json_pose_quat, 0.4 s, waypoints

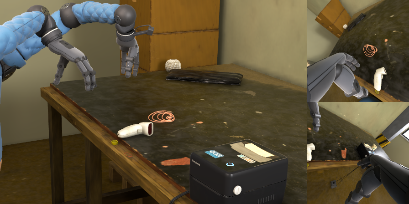R 477 55 266, 0 0 -100, 100 0 0, 96, tips 17 -13 122, 29 106 124, 6 107 125, -18 107 121. L 554 343 238, -3 -18 -98, 17 -97 17, 69, tips 17 -4 124, 27 -90 125, 6 -90 125, -17 -91 121. Camera 1136 -1309 670, -27 92 -29, 96 29 2
{"right": {"position": [0.477, 0.055, 0.266], "rotation": [0.000, -0.707, -0.707, 0.001], "gripper": 0.096, "thumb": [0.017, -0.013, 0.122], "index": [0.029, 0.106, 0.124], "middle": [0.006, 0.107, 0.125], "ring": [-0.018, 0.107, 0.121]}, "left": {"position": [0.554, 0.343, 0.238], "rotation": [0.090, 0.992, 0.081, -0.022], "gripper": 0.069, "thumb": [0.017, -0.004, 0.124], "index": [0.027, -0.090, 0.125], "middle": [0.006, -0.090, 0.125], "ring": [-0.017, -0.091, 0.121]}}

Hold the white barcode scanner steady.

{"right": {"position": [0.480, 0.055, 0.161], "rotation": [0.002, -0.707, -0.707, 0.006]}, "left": {"position": [0.557, 0.341, 0.132], "gripper": 0.070, "ring": [-0.016, -0.090, 0.121]}}
